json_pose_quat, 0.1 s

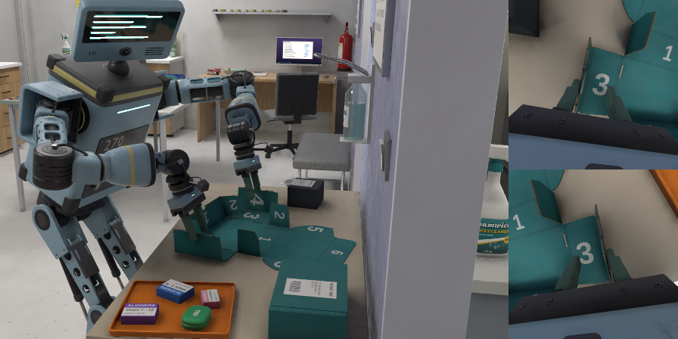R 528 -223 77, 31 9 -95, 2 -100 -9, 47. L 524 156 77, 31 -7 -95, 2 -100 8, 46. Base. Camera 1273 -1457 672, -41 87 -28, 91 43 1
{"right": {"position": [0.528, -0.223, 0.077], "rotation": [0.044, -0.986, -0.001, -0.158], "gripper": 0.047}, "left": {"position": [0.524, 0.156, 0.077], "rotation": [0.039, 0.987, 0.016, 0.156], "gripper": 0.046}, "base": [0.000, 0.000, 0.000]}

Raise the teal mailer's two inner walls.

{"right": {"position": [0.528, -0.209, 0.074], "rotation": [0.046, -0.986, 0.000, -0.158], "gripper": 0.046}, "left": {"position": [0.524, 0.143, 0.074], "rotation": [0.041, 0.987, 0.017, 0.156]}}
